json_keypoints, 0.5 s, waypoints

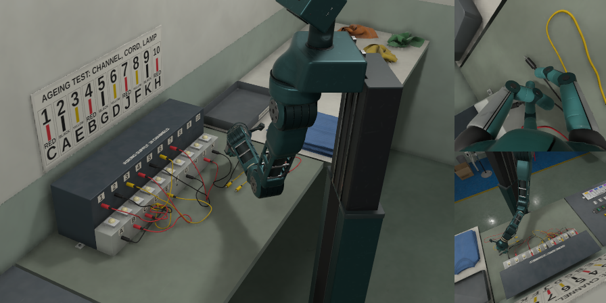R 159 -553 831, -6 -49 -87, 10 86 -50, 27, tips 0 29 106, 15 9 153, -16 9 153. Base. Camera 347 1302 2009, -7 -84 -53, -100 6 3
{"arm": {"points": [166.2, -493.6, 934.8, 156.6, -573.2, 842.5, 161.5, -532.8, 819.1], "thumb": [0.0, 29.4, 106.4], "index": [15.5, 8.9, 152.7], "middle": [-15.6, 9.0, 152.6]}, "base": [0.0, 0.0, 0.000]}

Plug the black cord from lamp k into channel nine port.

{"arm": {"points": [168.6, -500.8, 920.2, 151.7, -579.1, 827.9, 160.3, -539.4, 804.5], "thumb": [0.0, 29.4, 106.1], "index": [15.5, 8.7, 152.7], "middle": [-15.1, 9.5, 152.8]}}
